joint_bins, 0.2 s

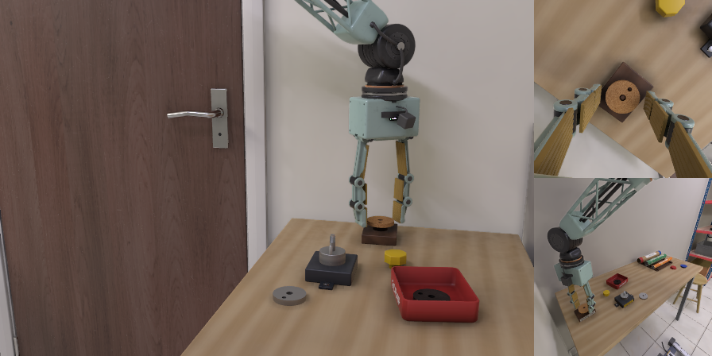R joints -35 65 61 0 54 -87, 859 583 56, 0 0 -100, -85 -53 0, 74. Torso joints 153. Camera 938 -532 391, -27 93 -23, 96 28 -1

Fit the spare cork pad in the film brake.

128 128 128 128 128 128 107 128
